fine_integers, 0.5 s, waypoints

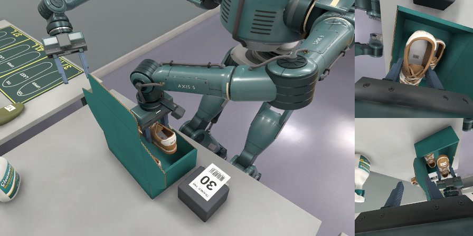R 568 -244 237, 21 67 -71, -96 29 0, 52. L 476 -3 119, -6 0 -100, 100 -1 -6, 51. Base. Camera 762 390 666, -48 -51 -71, -73 69 0
56822,-24373,23705,-14540,19638,5981,5224,47644,-274,11898,-22011,-21831,716,5147,0,0,0

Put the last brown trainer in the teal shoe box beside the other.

56792,-24308,23695,-14548,19646,5957,5224,47082,-490,2924,-22236,-21605,641,6245,-7,-15,2
